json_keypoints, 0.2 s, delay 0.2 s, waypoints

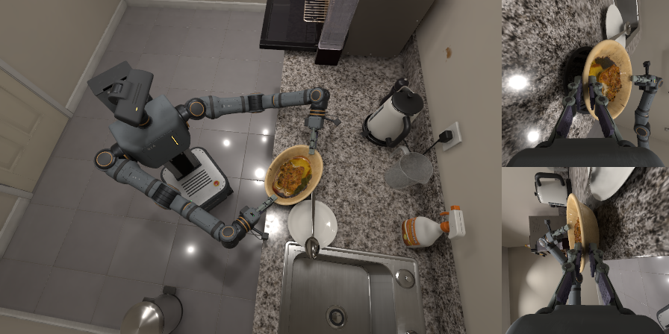R 623 236 64, -9 96 -28, 5 -27 -96, 12. L 557 517 62, 59 -56 -59, 14 -65 75, 11. Camera 777 68 987, -32 19 -93, 60 80 -5
{"right": {"points": [634.4, 120.8, 96.8, 622.2, 240.0, 79.3, 623.7, 231.2, 48.3]}, "left": {"points": [486.5, 584.4, 132.8, 559.0, 507.5, 73.9, 554.7, 527.3, 50.9]}}

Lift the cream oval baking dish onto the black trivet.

{"right": {"points": [636.1, 120.8, 94.0, 621.9, 241.6, 83.0, 623.8, 229.7, 40.2]}, "left": {"points": [486.5, 583.5, 130.2, 558.6, 511.1, 66.4, 555.6, 524.0, 51.4]}}
